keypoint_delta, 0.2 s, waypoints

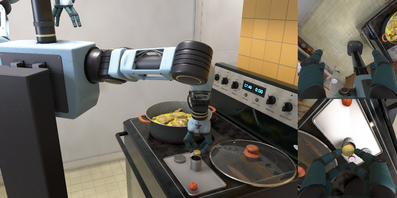R 182 526 883, 1 100 4, -96 0 27, 26, tips 19 -19 131, 19 23 131, -19 11 129, -19 -11 129. L -409 75 1312, 0 100 0, 94 0 -34, 112, tips 19 66 131, 19 -66 131, -19 -66 131, -19 66 131. Base. Camera 1535, -1 34 94, 100 2 0

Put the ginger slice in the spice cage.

R499500505487500505515500500t500504499i500492498m500500500r500500500 L499499499500501500500501499 B500500501
